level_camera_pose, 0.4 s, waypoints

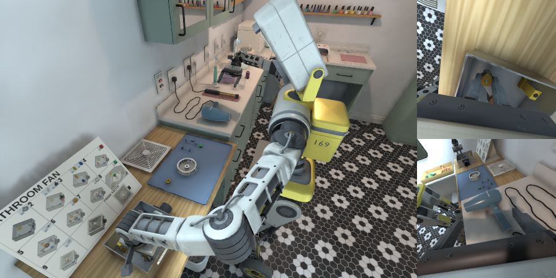R 117 532 1193, -44 57 -69, -85 0 53, 110. L -211 723 251, 0 100 0, -95 0 30, 24. Base. Camera 773, 0 64 76, 100 0 0
R529633548456557431415500553110 L447681313500600500405500530024 B500500500

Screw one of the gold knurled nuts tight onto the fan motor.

R529633548457557430415500553110 L447681313500600500424500565018
